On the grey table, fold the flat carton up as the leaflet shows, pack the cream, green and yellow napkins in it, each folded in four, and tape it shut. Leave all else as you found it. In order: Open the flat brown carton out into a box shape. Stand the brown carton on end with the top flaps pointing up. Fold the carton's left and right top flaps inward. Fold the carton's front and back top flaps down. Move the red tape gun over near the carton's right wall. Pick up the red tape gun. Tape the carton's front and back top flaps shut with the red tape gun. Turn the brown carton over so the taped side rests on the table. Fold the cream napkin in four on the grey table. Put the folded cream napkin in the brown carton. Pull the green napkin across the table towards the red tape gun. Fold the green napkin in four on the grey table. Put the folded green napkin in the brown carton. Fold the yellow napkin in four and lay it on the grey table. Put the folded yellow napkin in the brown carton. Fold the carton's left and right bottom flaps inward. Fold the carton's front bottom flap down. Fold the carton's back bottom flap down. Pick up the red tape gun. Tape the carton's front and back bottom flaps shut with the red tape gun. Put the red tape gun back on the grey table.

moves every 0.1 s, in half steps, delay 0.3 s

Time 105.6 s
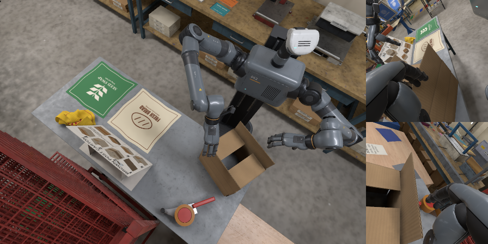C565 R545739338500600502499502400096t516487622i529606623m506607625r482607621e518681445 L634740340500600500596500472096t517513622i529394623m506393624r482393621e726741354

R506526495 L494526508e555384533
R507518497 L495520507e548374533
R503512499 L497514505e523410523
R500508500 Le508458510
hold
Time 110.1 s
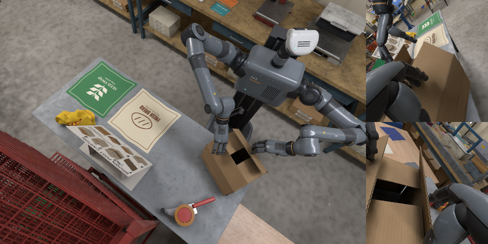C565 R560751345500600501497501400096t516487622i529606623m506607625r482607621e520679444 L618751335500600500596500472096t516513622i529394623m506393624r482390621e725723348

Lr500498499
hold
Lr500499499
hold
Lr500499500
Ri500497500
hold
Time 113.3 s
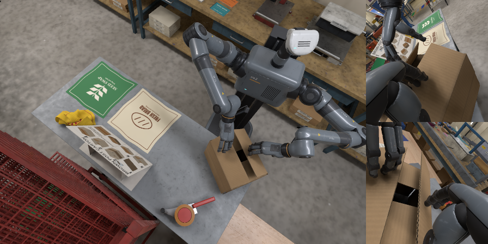C565 R569755348500600501498501400096t516487622i528597625m506607625r482607621e523676442 L614756334500600500596500472096t517513622i529394623m506393624r482393621e721727345

R511524505i500497501e499504484 L491520496r500497500
R509524504 L492522497
R508524503i500498500 L492524497r500499500
R507526505i500499500 L495524497r500503501
R507526505e496512488 L497524498r500504501
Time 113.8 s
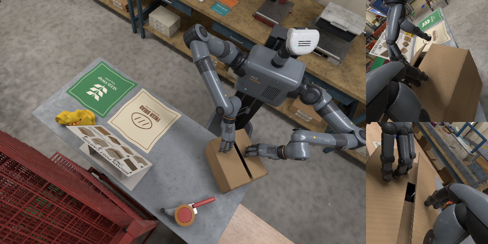C565 R571760349500600501498501400096t516487622i528597626m506607625r482607621e523676439 L611760333500600500596500472096t516513622i529394623m506393624r482389620e719730344

R505522503503500499500i500498501e492516487 L497520498r500504501
R502518501e492514490 L498518496
R502514501i500498500e496510492 L499514497
R502514501i500499500e497508493 L501512498m500498500
Ri500500499 Lm500498501
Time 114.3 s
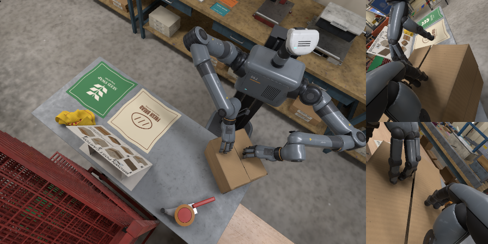C565 R573764350500600501498501400096t516487622i528598626m506607625r482607621e522678437 L610765332499600500596501472096t516513622i529394623m506394624r482392621e718732344

Ri500499500
Rm500499500
Ri500497501
hold
hold
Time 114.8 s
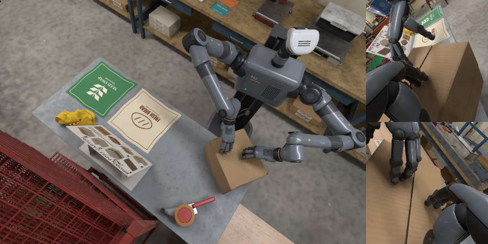C565 R573765350500600501498501400096t516487622i528598625m506608624r482607621e522679436 L610766332499600500596501472096t517513622i529394623m506393625r482393621e718732344

hold
R500506500m500499501 Lm500499499
hold
Ri500498500
hold
Rm500499500
Ri500498501
Lm500500501
hold
Ri500500499
Ri500501499m500498501
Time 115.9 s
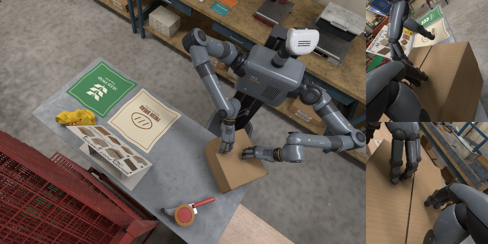C565 R573765350500600501498501400096t516487622i528597626m506607624r482607621e522679436 L610766332499600500596501472096t517513622i529394623m506392624r482393621e718732344

Ri500501500 L500504500
Ri500501500
Ri500503500 Lm500501500
Ri501507498
Ri501508498
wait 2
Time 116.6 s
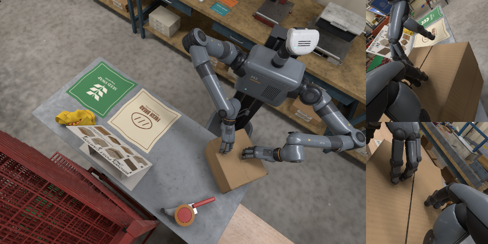C565 R573765350500600501498501400096t516487622i528599625m506607625r482607621e522679436 L610766332499600500596501472096t517513622i529394623m506393625r482393621e718732344

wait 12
Rm500497500
hold
hold
hold
hold
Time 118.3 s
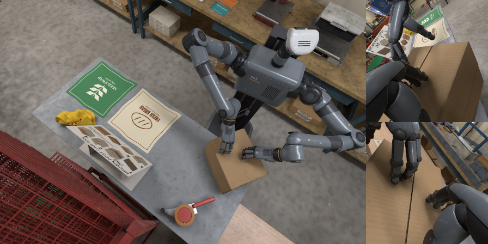C565 R573765350500600501498501400096t516487622i529606623m506607624r482607621e522679436 L610766332499600500596501472096t517513622i529394623m506393625r482393621e718732344

Rm500497501
hold
Rm500497502
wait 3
R498494499 L503490499
R494480498 L506474502
R488468496 L516460509
R483460493 L525452513
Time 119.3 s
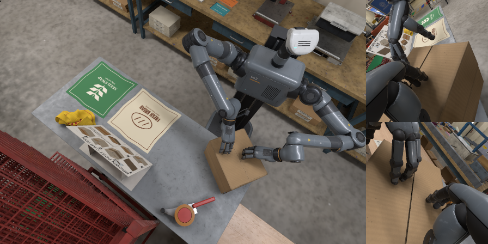C565 R573765350500600501498501400096t516487622i529606623m506607625r482607621e522679437 L610766332499600500596501472096t517513622i529394623m506393625r482393621e718732344

R477452491m500501499 L529448508501496498500
R472450488m500502499 L526446498501494498500
R471448485 L519448484500490500500
R470446484 L512448472500488500500e503472502
R469446486m500501500 L513450467501488498500e501474498
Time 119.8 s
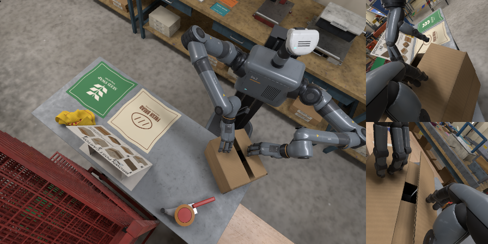C565 R568755348500600502498502400096t516487622i529606623m506605625r482607621e520679442 L616754334500600500597500474096t517513622i529394623m506393625r482393621e723725347

R467448487e493506514 L515452467500488500500
R464450492e491510516 L523460470500486500500
R459454496 L532466471500486500500
R453458501 L539470471500486500500
R449462506 L542476471500486500500
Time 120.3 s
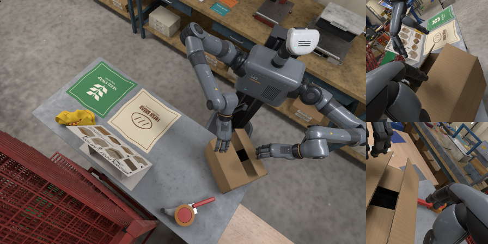C565 R560740345500600502498502400096t516487622i529606623m506607625r482607621e518680447 L620740326500600500599501485096t517513622i529394623m506393625r482393621e724718348

R449466511 L543480469501486498500
R448468512 L544482467499488497500e522466532
R445470513e496504527 L545484466498490499500e519466532
R447472514 L543484469500490500500e515474527
R458478512500498500500 L536488476500492500500e511480522
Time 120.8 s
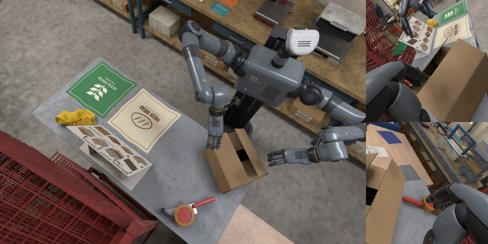C565 R547730346500600502498502400096t516487622i529606623m506607625r482607621e516682454 L631733318500600501600500498096t517513622i529394623m506393625r482393621e730711356

R470486508e487526508 L528492480500494500500e509482516
R478488507e482534502 L521496483
R479492505500502500500e487526501 L516498487501496498500
R488494504e494512501 L510498492
Re497506501
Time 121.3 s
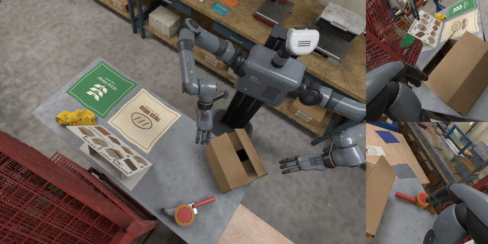C565 R535724349500600502499502400096t516487622i529606623m506607625r482607621e514687457 L641730311499600500600501505096t517513622i529394623m506393625r482393621e733706361

hold
R500500500
hold
hold
L500500500
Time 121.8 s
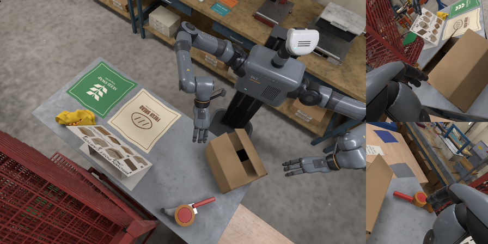C565 R533723350500600502498502400096t516487622i529606623m506607625r482607621e513689458 L642730310500600501600500507096t517513622i529394623m506393625r482393621e733705362

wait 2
R500500500500502500500
R499498502499506497500
R498496503498510492500
R497494505497512486500
R497492505499516484500e503496514
R495490507498520482500e503494517
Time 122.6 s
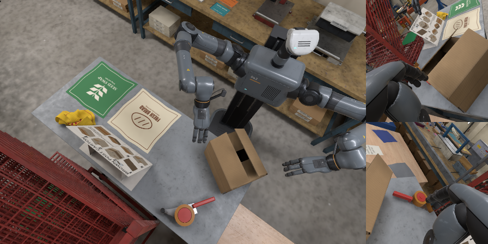C565 R533722350502600502495502400096t516487622i529606623m506607625r482607621e513689458 L642730310500600501600500507096t517513622i529394623m506393625r482393621e733705362

R495486507496522478500e502498521
R493486507495524472500e503500524
R491482506494528469500e502502526
R488478506493532464500e501506527
R488478506494534459500e501508527
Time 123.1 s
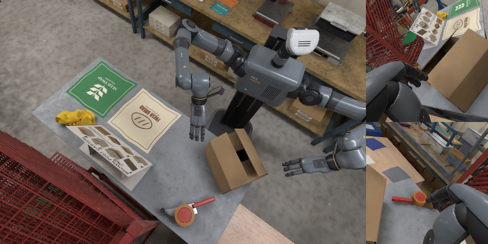C565 R532719351520598497478501402096t516487622i529606623m506607625r482607621e513688463 L642730310500600501600500507096t517513622i529394623m506393625r482393621e733705362

R485474507493536454500e501510530
R482470505492540448500e500514532
R481468504493540444500e498520530
R476468503493540439500e498524530
R472466502492542434500
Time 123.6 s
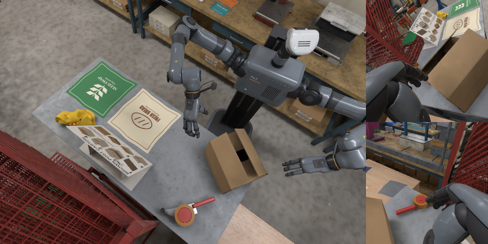C565 R530713352552583480451510413096t516487622i529606623m506607625r482607621e513691471 L642730310500600501600500507096t517513622i529394623m506393625r482393621e733705362

R470464501492540427500
R467466499494538421500e493538524
R463468497496538414500e489546516
R460466492495538402500e486554513
R459476489497532398500e487554505
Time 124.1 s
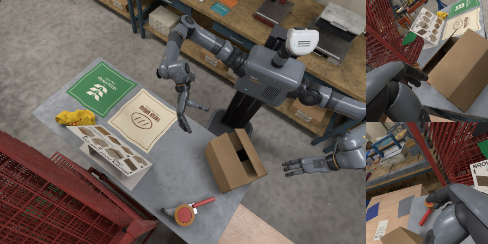C565 R524702352578539451437542434096t516487622i529606623m506607625r482607621e513698478 L642730310500600501600500507096t517513622i529394623m506393625r482393621e733705362

R465482483500524398500e487550498
R475480476502518395500e485550487
R487478469505512394500e485544480
R502476462507504395500e484540474
R513474456508498396500e484528467
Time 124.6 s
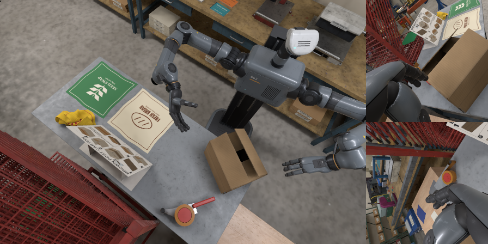C565 R514693349567476430473580446096t517487622i529606623m506607625r482607621e510709480 L642730310500600501600500507096t517513622i529394623m506393625r482393621e733705362

R525474454512494399500e486518464
R534478451518490400500e486508464
R544488450525486403500e488500460
R552502449533484406500e490494459
R562520448541482409500e492490455
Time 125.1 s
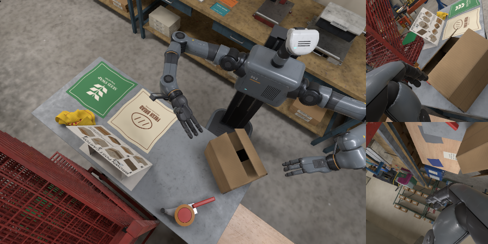C565 R515684337513437423560567455096t517487622i529606623m506607625r482607621e505718470 L642730310500600501600500507096t517513622i529394623m506393625r482393621e733705362

R571534450546482415500e492482458
R575548455553484420500e494476462
R572556460557488428500e496472463
R563560465559492436500e499470463 Le501506498
R548560470557498445500
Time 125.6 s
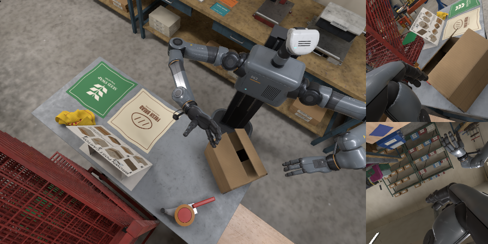C565 R530690322484472405598507482096t517487622i529606623m506607625r482607621e503715458 L642730310500600501600500507096t517513622i529394623m506393625r482393621e733704362

R528558473557504452500
R514552476556508458500e506454467
R502544480553514466500e507458468
R496538485549516471500e509460470
R490528490545518473500e511458474
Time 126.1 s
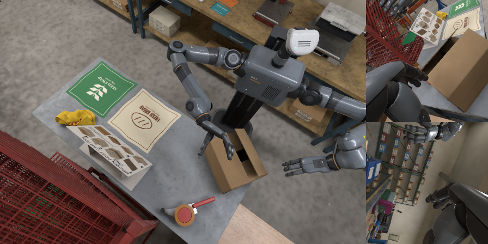C565 R543708313487533407590464474096t517487622i529606623m506607625r482607621e503707448 L642730310500600501600500507096t517513622i529394623m506393625r482393621e733705362

R491524496544518475500e511460476
R490518500542518478500e514458480
R491514506541520480500e514458483
R492508512537520482500e515460489
R493504514534518482500e516462491
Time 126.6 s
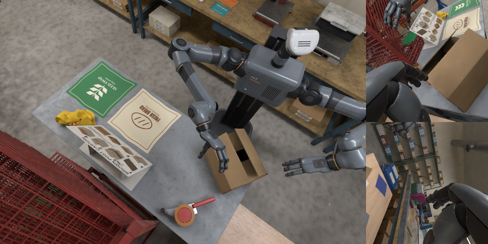C565 R541718310488573433572460444096t517487622i529606623m506607625r482607621e506696441 L642730310500600501600500507096t517513622i529394623m506393625r482393621e733705362

R494500515531518483500e516464491
R495498518529518486500e516464494
R495496518526518487500e516466499
R496492519524516487500e516470499
R496490519521514490500e514474500
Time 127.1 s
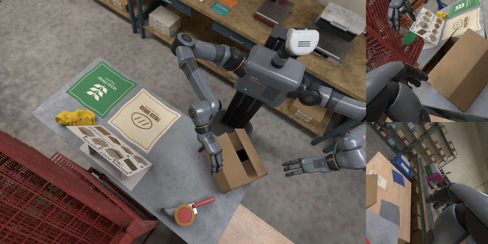C565 R539721315493592462554471421096t517487622i529606623m506607625r482607621e510685439 L642730310500600501600500507096t517513622i529394623m506393625r482393621e733705362

R498490518518512491500e512478501
R497490515516512491500e512478501
R498492513512510494500e511480502
R498492513511508495500e509484501
R499492512511508495500e507488500
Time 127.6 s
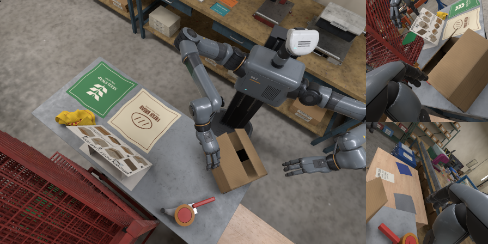C565 R538719320500598481540483410096t517487622i529606623m506607625r482607621e514679439 L642730310500600501600500507096t517513622i529394623m506393625r482393621e733705362

R500494507507506497500e504492501
R499496504504504498500
hold
hold
hold
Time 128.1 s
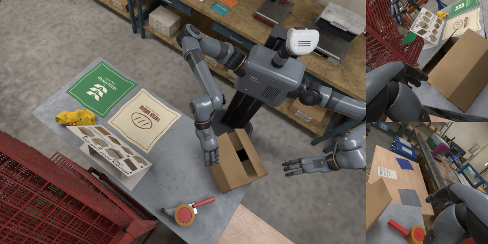C565 R538717323503599490533489406096t517487622i529606623m506607625r482607621e515676439 L642730310500600501600500507096t517513622i529394623m506393625r482393621e733704362

hold
hold
hold
hold
hold
hold
hold
R500500500
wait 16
R501512484t500504501i500496501m500496499r500496500
R503526468t500510502i499490502m500490500r501490500
R504538449t500511502i499489501m500489500r501489500
R505546436t500513501i499488500m500488500r501489500e513506439
R505550433t500511500i499490500m500488500r501489500e517508434
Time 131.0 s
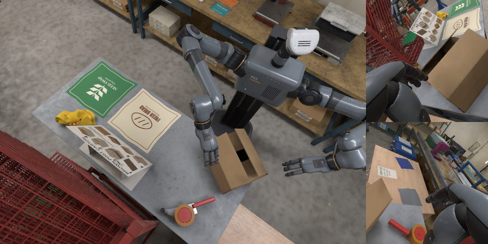C565 R538719322503599490532490406096t517489622i529603624m506604625r482604621e516676436 L642729310500600501600500507096t517513622i529394623m506393625r482393621e733704362

R505548436t500509500i499490500m500488500r501489500e515514435
R505548436t500504500i500496500m500495500r500496500e515522435
R505552436t500503500i500497500m500496500r500495500e518526435
R504552437t500503500i500497500m500498500e519530438
R506554439e521534442
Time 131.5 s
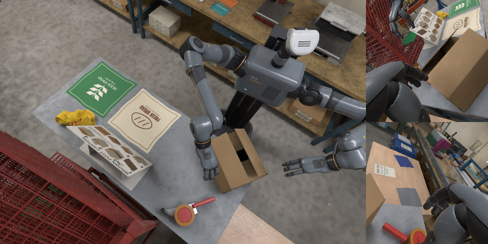C565 R540731305504600491532490406063t517507624i527585625m506585625r484586621e520680418 L642730310500600501600500507096t517513622i529394623m506393625r482393621e733705362

R506558441497500501500t500499500i500501500e523538443
R506560446t500506500i500497500m500497500
R507564451t500501500i500500499m500499500
R510568458t500505500i500497500m500498500
R510574471t500499500i500501500m500501500
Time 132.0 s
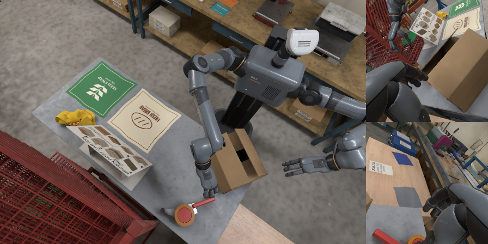C565 R541745289504599491532490406057t517509624i527583625m506583625r484583621e525687404 L642730310500600501600500507096t517513622i529394623m506393625r482393621e733705362

R511578481e515538471
R510578485e514536476
R510578490e513538477
R508582491e514542480
R508580491
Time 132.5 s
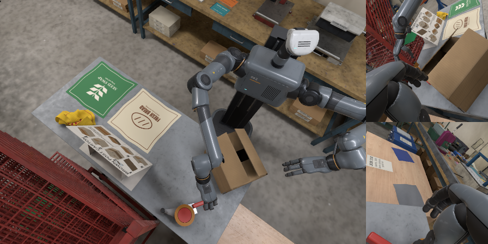C565 R544764279504599490532490406054t517512624i527582625m506582625r484583621e530700393 L642730310500600501600500507096t517513622i529394623m506393625r482393621e733705362

R505568493
R502554497
R501538498
R503524499
R500510500
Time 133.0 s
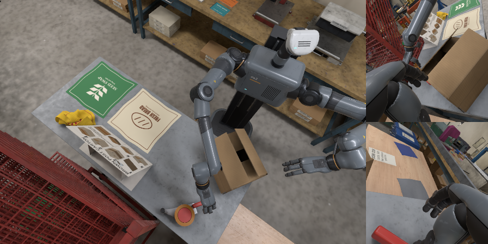C565 R546786277503599490532490406055t517511624i527582625m506582625r484583621e534713388 L642730310500600501600500507096t517513622i529394623m506393625r482393621e733705362

R500504500
hold
hold
hold
hold
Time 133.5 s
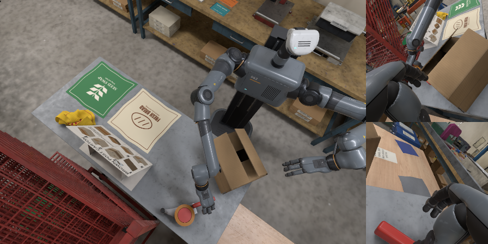C565 R546791276503599490532489406055t517511624i527582625m506582625r484583621e534716387 L642730310500600501600500507096t517513622i529394623m506393625r482393621e733705362

R499508502t500503500i500496500m500495500r500496500
R499518502t500504500i500495500r500495500
R499528502m500495500r500495500
R498534499t500504500i500496500m500496500r500495500
R497538501t500504500
R499538502t500508498i500495499m500497499
R499538502t500501500i500499500m500499500e512524494
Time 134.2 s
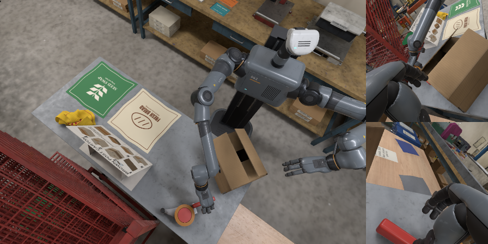C565 R546795277503599490532489406047t517514624i526578625m506578625r485579621e535718387 L642730310500600501600500507096t517513622i529394623m506393625r482393621e733705362

R497538501t500500499e516526491
R497538501t500498500m500501500
R497534501
R499530502
R499524502
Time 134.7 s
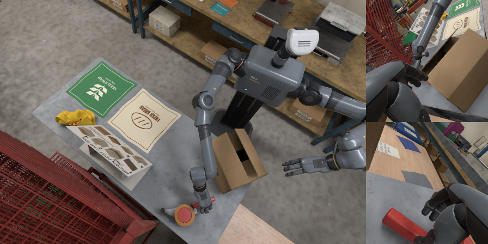C565 R546806277503599490532489406040t517519623i526575625m506575625r485575621e538727385 L642730310500600501600500507096t517513622i529394623m506393625r482393621e733705362

R499520502
R498512499
hold
hold
hold
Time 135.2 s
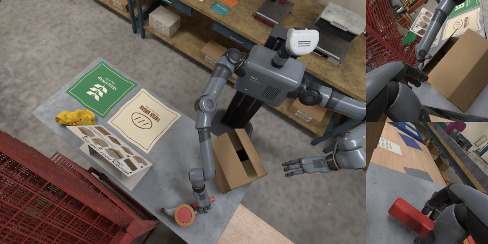C565 R545813277503599490532489406040t517519623i526575625m506575624r485575621e541733385 L642730310500600501600500507096t517513622i529394623m506393625r482393621e733705362

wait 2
Rt500504500i499494500m500495500r500495500
hold
Rt500504500i499494499r500495500
Rt500503500i499494499m500495500r501494500
Rt500503500i500495500r500494500
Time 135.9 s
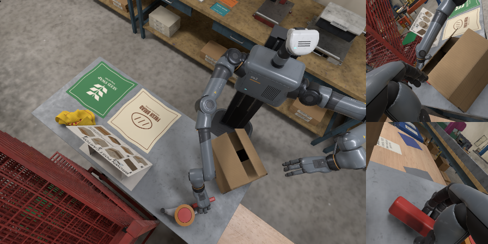C565 R545814277503599490532489406036t517520623i526572625m506573624r485573621e541733385 L642730310500600501600500507096t517513622i529394623m506393625r482393621e733705362

Rt500503500m500496500r501494500
Rt500503500i500496500m500495500r501494500
Rt500503500i500495500r501494500
Rt500504500i500495500m500495500r500500499
Rt500499500i500495500m500495500r500501499
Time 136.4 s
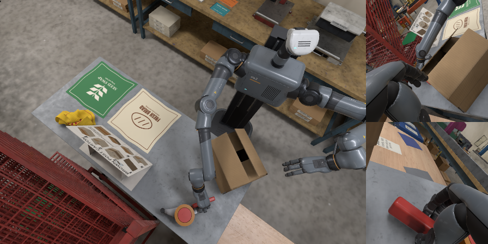C565 R545814277503599490532489406025t517525623i525565625m506567624r486565621e541733385 L642730310500600501600500507096t517513622i529394623m506393625r482393621e733705362

Ri500501500m500495500
Rt500507499i500497499m500499500r500499500
Rt502518496i499492497m500499498
Rt503527492i499487495m500496497r500497499
Rt503526491i499485494m500493496r500496499
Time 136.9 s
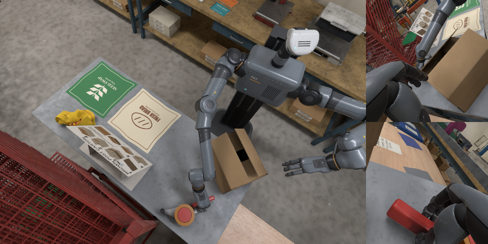C565 R545813277503599490532489406020t517524624i525561625m506560625r486563621e541733385 L642730310500600501600500507096t517513622i529394623m506393625r482393621e733705362

Rt503526491i499484494m500492497
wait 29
R498500503
R491500513500498500500
R483500525500494500500
R473500540500492500500
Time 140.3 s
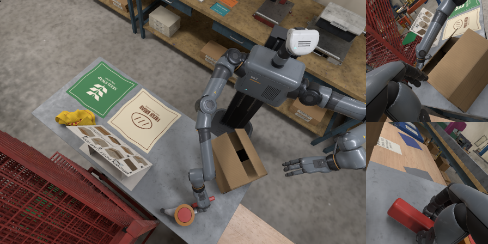C565 R545814277503599490532490406017t516528623i525560625m506561624r486562621e541733385 L642730310500600501600500507096t517513622i529394623m506393625r482393621e733705362

R466498552500492500500t505525491r500495498
R467498558500492500500e441478540
R470498557499492497500e449478542
R473498557501490498500
R475498558500490500500
